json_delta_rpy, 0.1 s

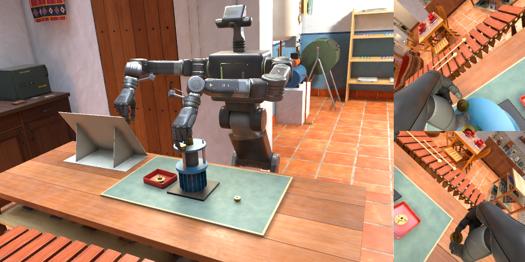R 534 -308 1115, 0 0 -100, 99 15 0, 10, tips 15 28 124, 15 61 125, 7 45 62, -10 43 56, -22 42 50. L 615 1 1071, 0 0 -100, -100 1 0, 16, tips 15 -26 124, 15 -69 125, 6 -43 71, -10 -40 63, -21 -40 57. Base. Camera 1573 611 1519, -82 -47 -33, -47 88 -7

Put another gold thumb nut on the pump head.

{"right": {"grip": 0.00}, "left": {"position": {"x": 0.5, "y": 0.6, "z": -0.7}, "rotation": {"roll": 0.3, "pitch": -0.1, "yaw": 11.9}, "grip": 0.10, "thumb": {"thumb_x": -0.1, "thumb_y": -2.2, "thumb_z": -0.1}, "index": {"index_x": 0.0, "index_y": 2.5, "index_z": 0.0}}}
